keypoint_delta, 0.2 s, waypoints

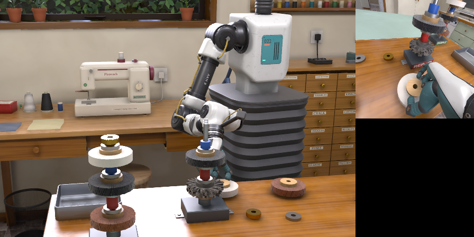R 130 521 1243, 34 91 -22, -56 1 -83, 34, tips 16 14 110, 15 80 110, 7 45 63, -10 42 56, -22 41 51. Base. Camera 551, 0 25 97, 100 0 0

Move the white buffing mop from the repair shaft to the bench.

R501470500497499495503499503t500504496i501495498m500498512r500498510l501498509 B500500500
